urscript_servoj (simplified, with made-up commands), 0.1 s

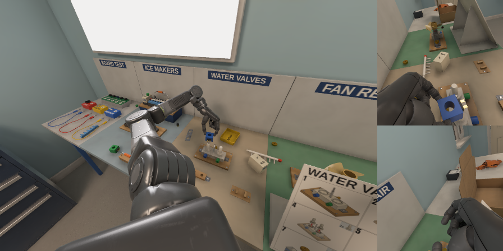R joints 79 12 -58 95 23 -84 120, 606 57 334, 49 66 -57, 80 -60 0, 19, tips 17 23 106, 17 71 108, 6 43 74, -10 40 66, -21 39 59. L joints -37 70 50 84 117 -90 -42, 280 530 130, -22 -36 -91, -85 53 -1, 20, tips 14 -22 124, 14 -69 125, 7 -45 62, -10 -43 56, -22 -42 51. Torso joints 296. Base. Head 72 38. Camera 36 86 579, 22 75 -62, 95 -30 -4
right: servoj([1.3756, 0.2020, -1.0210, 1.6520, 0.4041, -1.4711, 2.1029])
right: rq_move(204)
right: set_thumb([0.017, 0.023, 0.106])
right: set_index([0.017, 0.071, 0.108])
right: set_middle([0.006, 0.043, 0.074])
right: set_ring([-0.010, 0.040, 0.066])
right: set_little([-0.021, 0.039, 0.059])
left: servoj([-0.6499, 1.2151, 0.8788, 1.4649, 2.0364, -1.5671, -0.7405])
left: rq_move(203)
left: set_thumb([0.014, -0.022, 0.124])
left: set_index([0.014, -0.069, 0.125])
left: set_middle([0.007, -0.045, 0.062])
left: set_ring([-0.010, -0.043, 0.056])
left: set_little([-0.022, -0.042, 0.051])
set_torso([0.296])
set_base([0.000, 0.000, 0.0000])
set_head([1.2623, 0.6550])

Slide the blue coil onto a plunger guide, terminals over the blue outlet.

right: servoj([1.3760, 0.2023, -1.0206, 1.6529, 0.4047, -1.4715, 2.1028])
right: rq_move(203)
right: set_ring([-0.010, 0.041, 0.066])
left: servoj([-0.6691, 1.2869, 0.8227, 1.4437, 2.1072, -1.6266, -0.8914])
left: rq_move(243)
left: set_thumb([0.017, -0.051, 0.115])
left: set_index([0.019, -0.041, 0.115])
left: set_middle([0.007, -0.045, 0.063])
left: set_ring([-0.010, -0.044, 0.055])
set_base([0.000, 0.000, 0.0003])
set_head([1.2607, 0.6549])
